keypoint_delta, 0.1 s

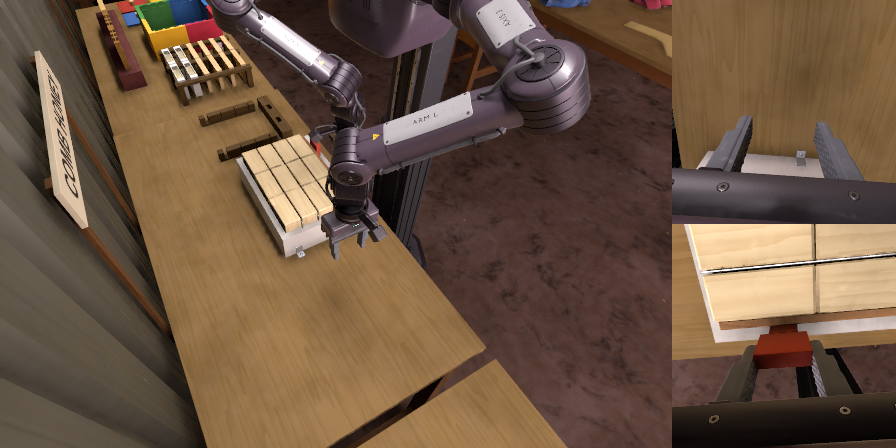R 32 752 799, 0 100 0, -49 0 87, 46. L 33 711 501, 0 100 0, -87 0 -49, 57. Base. Camera 908, 1 78 62, 100 -1 0

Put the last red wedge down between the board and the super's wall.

R498518500495501510504501493 L500500500499501500499501500 B500500500
